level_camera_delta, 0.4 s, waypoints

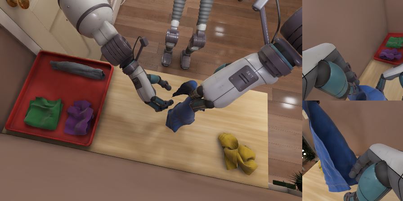R 85 620 213, 77 64 1, 0 0 -100, 38, tips 21 29 153, 29 87 155, 6 87 155. L 135 413 138, -17 98 8, 75 8 66, 0, tips 20 -48 154, 30 -61 155, 10 -63 155. Base. Camera 765, 3 96 29, 100 -3 0

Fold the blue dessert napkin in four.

R526507501500497500501t500500500i500500499m500501500 L500500500500499500500t506460482i497524488m498514493 B500500500
